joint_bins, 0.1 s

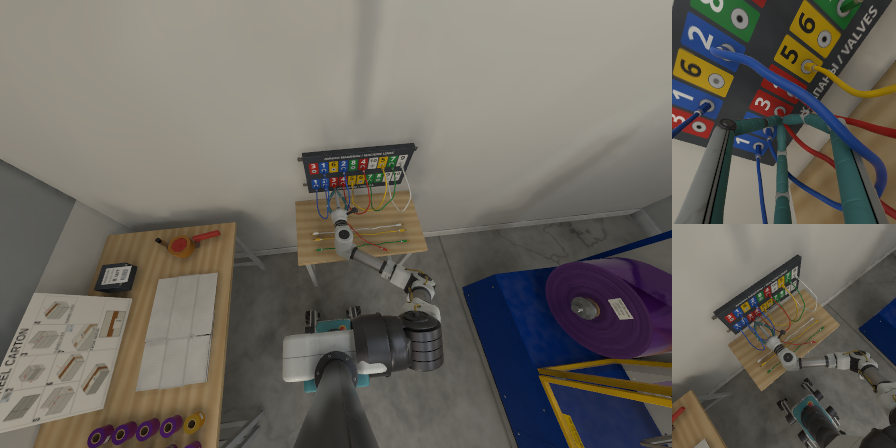R joints 27 27 -62 96 -43 -54 -94, 706 -61 170, 98 4 -19, -19 -2 -98, 3, tips 0 -10 200, 7 0 196, -6 0 195. Torso joints 432. Base. Camera 45 -10 1136, 44 -4 -90, -9 -100 0

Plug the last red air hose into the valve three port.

128 128 128 128 128 128 128 30 128 128 128 129 129 129 127 128 128 128 128 128 128
